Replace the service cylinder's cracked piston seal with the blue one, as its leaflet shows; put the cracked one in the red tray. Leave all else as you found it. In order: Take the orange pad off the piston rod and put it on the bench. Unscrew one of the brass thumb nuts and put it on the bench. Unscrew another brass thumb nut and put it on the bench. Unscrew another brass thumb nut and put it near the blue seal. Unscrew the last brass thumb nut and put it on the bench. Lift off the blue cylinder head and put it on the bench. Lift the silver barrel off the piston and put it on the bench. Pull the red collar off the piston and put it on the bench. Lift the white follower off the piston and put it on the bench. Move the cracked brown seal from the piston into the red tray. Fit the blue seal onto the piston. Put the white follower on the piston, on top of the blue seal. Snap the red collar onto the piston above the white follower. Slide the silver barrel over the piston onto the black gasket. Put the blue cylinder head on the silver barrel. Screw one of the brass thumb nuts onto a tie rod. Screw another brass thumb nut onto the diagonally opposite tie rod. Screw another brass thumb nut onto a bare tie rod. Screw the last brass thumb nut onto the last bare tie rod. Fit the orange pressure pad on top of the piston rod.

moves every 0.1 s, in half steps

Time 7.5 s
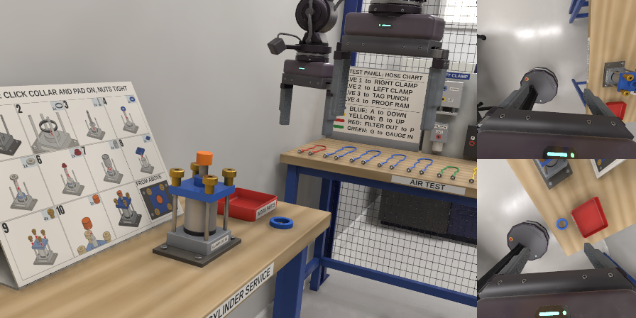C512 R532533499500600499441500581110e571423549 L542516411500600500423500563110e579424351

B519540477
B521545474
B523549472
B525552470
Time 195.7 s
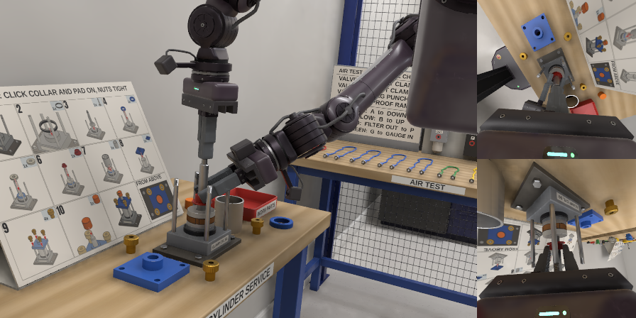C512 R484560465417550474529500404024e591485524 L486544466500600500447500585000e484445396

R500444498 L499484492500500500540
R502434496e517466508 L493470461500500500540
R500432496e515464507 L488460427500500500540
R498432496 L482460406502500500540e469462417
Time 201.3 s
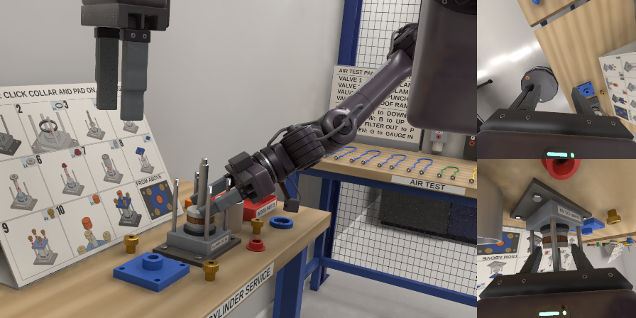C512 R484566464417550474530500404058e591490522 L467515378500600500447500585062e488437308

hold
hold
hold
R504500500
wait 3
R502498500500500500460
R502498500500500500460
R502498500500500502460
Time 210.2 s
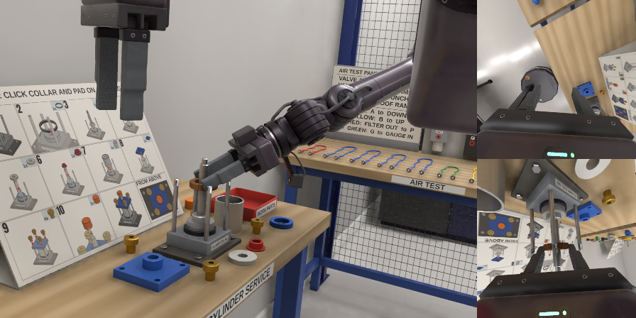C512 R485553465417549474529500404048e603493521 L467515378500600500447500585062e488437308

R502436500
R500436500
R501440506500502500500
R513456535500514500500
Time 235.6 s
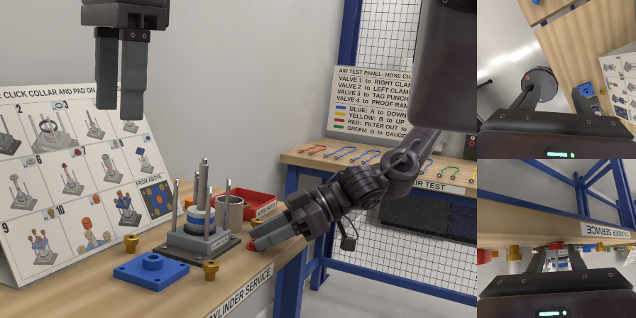C512 R510581469414550489512500401044e617501514 L467515378500600500447500585062e488437308

hold
hold
hold
R502498500502500500460
R502498498502500500460
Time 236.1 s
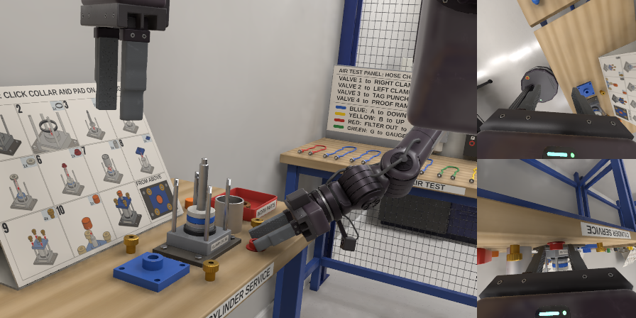C512 R510581469414550490512500401044e617501514 L467515378500600500447500585062e488437308

R502500498500500500460
hold
R502498500500500500460
hold
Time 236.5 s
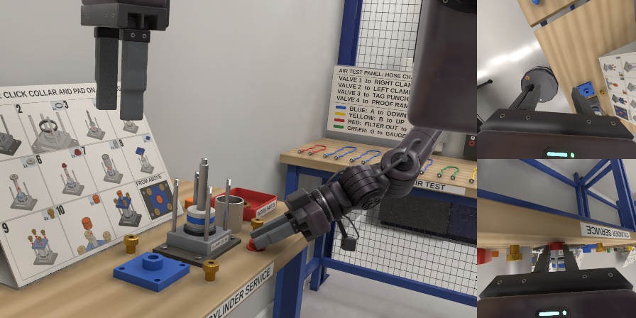C512 R510581469414550490512500401024e617501514 L467515378500600500447500585062e488437308

hold
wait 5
R502488498
R500472498500498500500
R500444498500496500500
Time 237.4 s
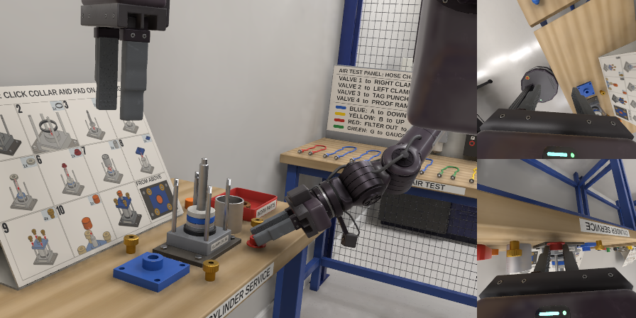C512 R510579469414550489513500401024e618500515 L467515378500600500447500585062e488437308

R498418498500494500500
R496406498500492500500
R490404495500490500500
R482406494500490500500
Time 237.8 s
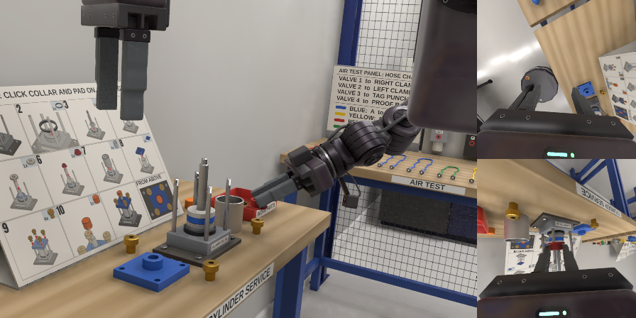C512 R509559468415550485518500402024e622487518 L467515378500600500447500585062e488437308

R474408494500492500500
R459416492500492500500
R443428491500490500500
R429450488500490500500
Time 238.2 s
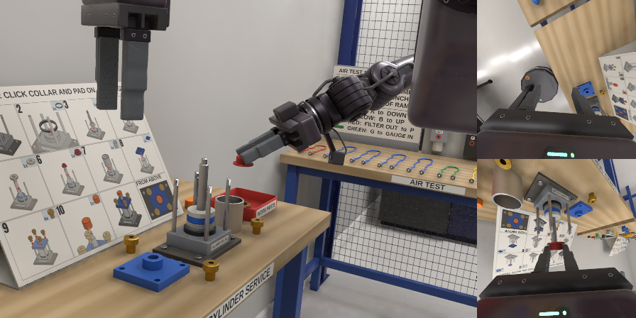C512 R500541467416550479525500403024e620483520 L467515378500600500447500585062e488437308

R425470489500494500500
R439490490500494502500
R459506492
R482520496500498500500
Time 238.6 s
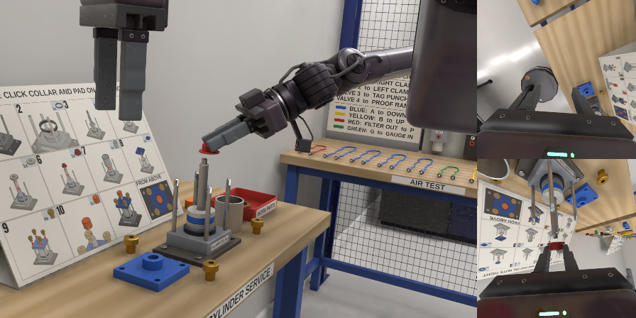C512 R485538465417550475529500404024e609491521 L467515378500600500447500585062e488437308

R498524498
R504516498
hold
hold
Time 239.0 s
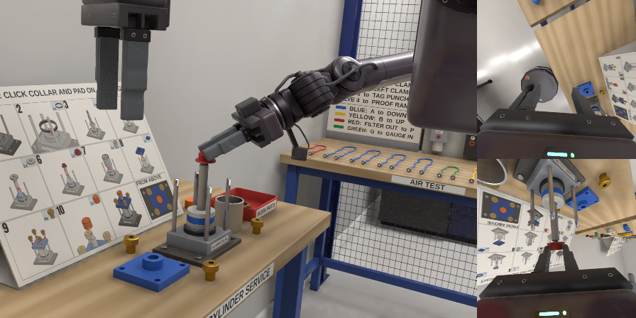C512 R485542465417550475529500404024e608493520 L467515378500600500447500585062e488437308

hold
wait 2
R500500500
hold
R500504500
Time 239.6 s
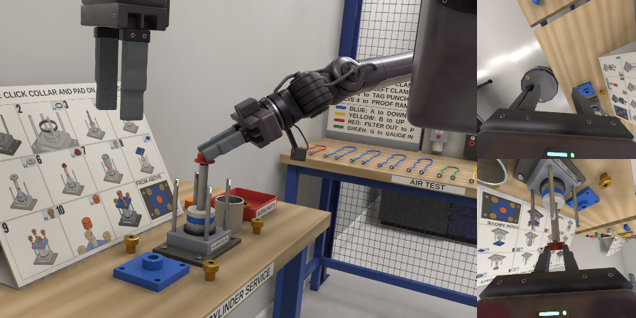C512 R485542465417550475529500404024e608493520 L467515378500600500447500585062e488437308

R502506498
R502508498
R502506498
hold
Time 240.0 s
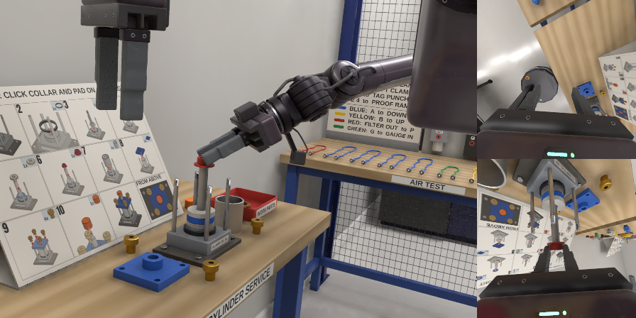C512 R485544465417550475530500404024e607494520 L467515378500600500447500585062e488437308

R502500500
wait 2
R502526500e492506499
R502552500
R502562500
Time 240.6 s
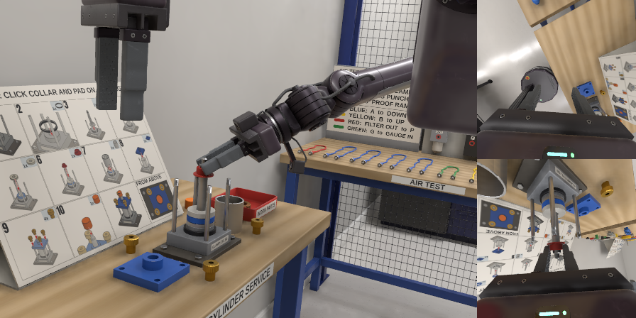C512 R485550465417550474530500404024e606495520 L467515378500600500447500585062e488437308

R502560500
R504552500
R504542498
R502530500
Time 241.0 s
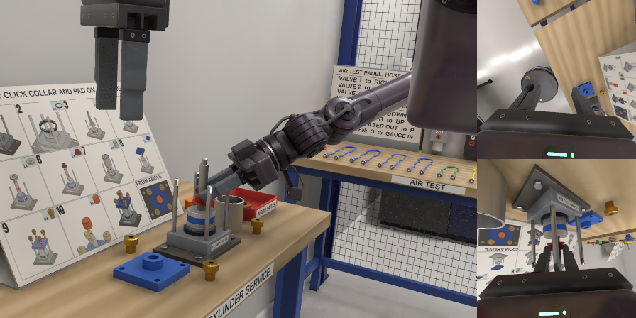C512 R485561465417550474530500404024e605501518 L467515378500600500447500585062e488437308

R502520500
R502516500
R504522500
hold
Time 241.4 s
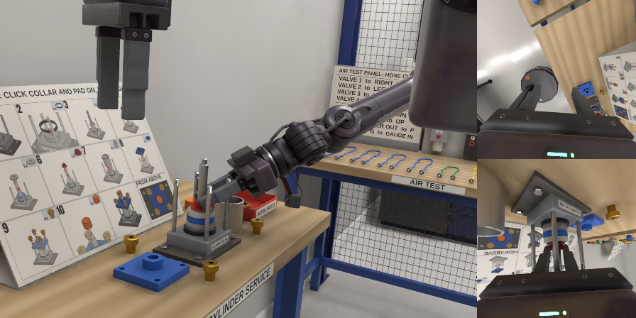C512 R484563465416548474529501404024e605502517 L468514378500600500447500585062e488437308

hold
R504510500
R504500500
R504498500
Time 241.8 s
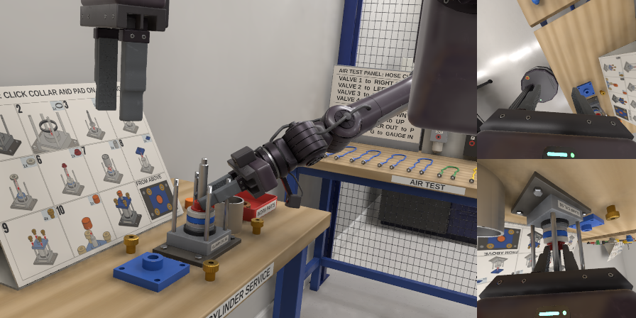C512 R484563465417549474529500404024e605502517 L467515378500600500447500585062e488437309

hold
hold
R504498500500500500534
hold
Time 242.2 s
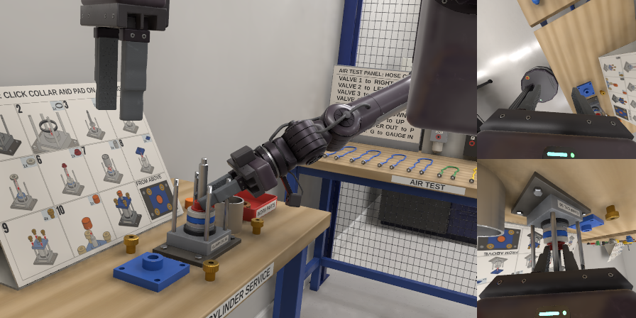C512 R485563465417550474530500404024e605502517 L467515378500600500447500585062e488437308

hold
hold
hold
hold
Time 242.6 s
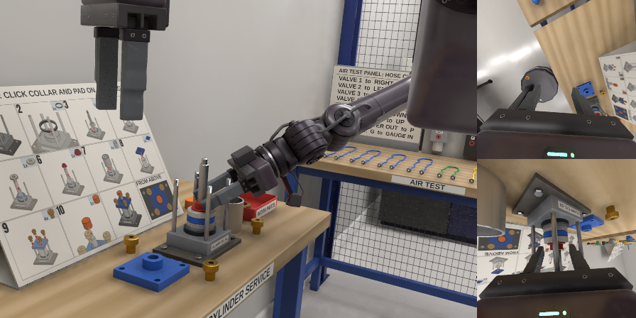C512 R485563465417550474529500404057e605501517 L467515378500600500447500585062e488437308

hold
hold
R514496503
R537490509
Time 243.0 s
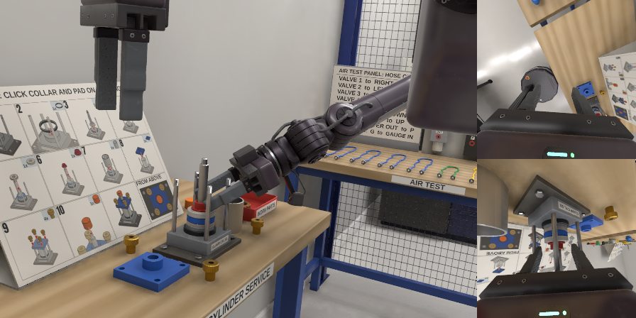C512 R487563466417550474529500404058e606501517 L467515378500600500447500585062e488437308

R561486517
R576482523
R568488528503506486500
R547498536508520461500
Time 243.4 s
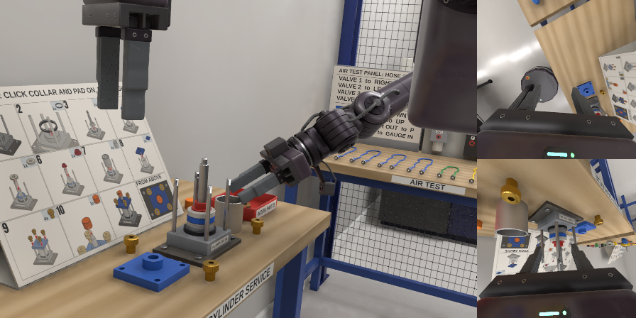C512 R501560471421557479526499403058e617490519 L468514378500600500447500585062e488437308

R526504543511528445500
R506506545511528443500e430498518
R494506546507526444500e390500518
R488506547505528442500e360498514
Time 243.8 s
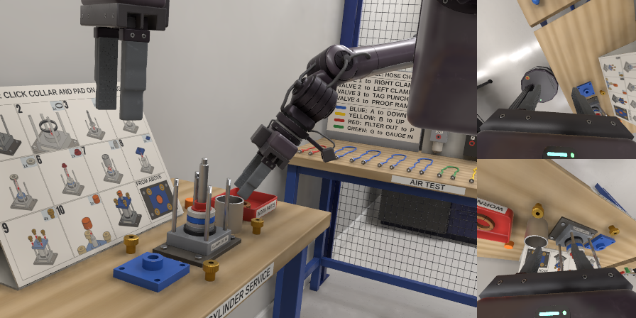C512 R503562480445583494508498400058e605487523 L467515378500600500447500585062e488437308

R486506549504532436500e335494499
R486502543500532436500e339482486
R487500533497526444500e363468478
R492498523498520458500e396462477
